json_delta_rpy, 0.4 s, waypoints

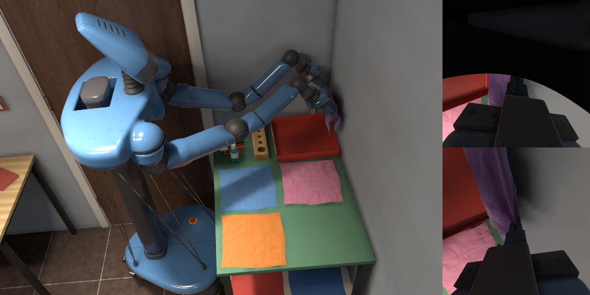R 819 99 1035, 67 0 -74, 74 0 67, 2. L 819 298 1036, 67 -1 -74, 74 0 67, 3. Base. Camera 418 -1282 2217, -5 72 -69, 99 -3 -11

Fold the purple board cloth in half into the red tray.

{"right": {"position": {"x": 6.7, "y": 2.0, "z": -40.8}, "rotation": {"roll": -0.2, "pitch": -2.8, "yaw": 0.0}}, "left": {"position": {"x": 6.2, "y": 3.3, "z": -41.0}, "rotation": {"roll": 0.1, "pitch": -2.9, "yaw": 0.4}, "grip": 0.04}}
